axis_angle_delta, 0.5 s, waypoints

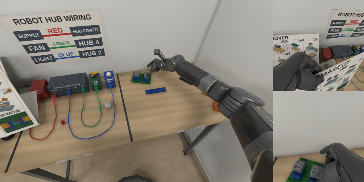R 705 -185 74, 19 59 -79, 95 -31 -1, 71, tips 15 -12 123, 15 104 124, 6 44 75, -10 40 66, -21 39 59. L 438 579 352, -13 -64 -76, -94 -16 29, 0, tips 16 -40 124, 22 -53 126, 5 -51 124, -13 -48 122, -28 -50 110. Base. Head -9 45. Camera 97 -10 572, 66 -11 -74, -16 -99 1

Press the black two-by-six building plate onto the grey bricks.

right position: -0.5 -1.7 0.0; rotation: -0.03 0.03 -1.00 2.0; gripper: 5.3; thumb: 0.0 1.6 0.1; index: 0.0 -1.2 0.1; middle: 0.0 0.0 0.0; ring: 0.0 0.0 -0.1; little: 0.0 0.0 0.0
left position: 0.0 0.0 0.1; rotation: -0.18 0.98 -0.01 0.1; thumb: 0.4 -3.7 -2.1; index: -0.4 2.3 -1.2; middle: 0.0 0.9 -0.5; ring: 0.2 0.6 -0.3; little: 0.0 -0.1 0.0
base: 0.0 0.0 0.0
head: 0.1 -0.1
